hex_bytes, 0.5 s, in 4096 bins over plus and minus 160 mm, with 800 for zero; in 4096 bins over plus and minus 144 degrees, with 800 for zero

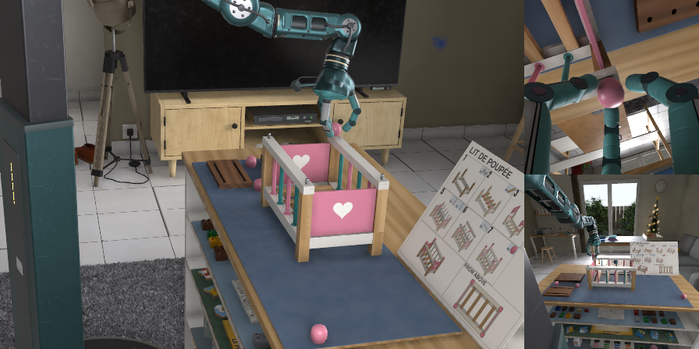R 205 586 1845, 11 97 20, 48 -23 85, 36, tips 0 -26 152, 23 13 152, -23 13 153. Base. Camera 795, 1 36 93, 100 -4 0

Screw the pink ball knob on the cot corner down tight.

7F28077F48028BB4D8C17800800800800800800800800800800800800
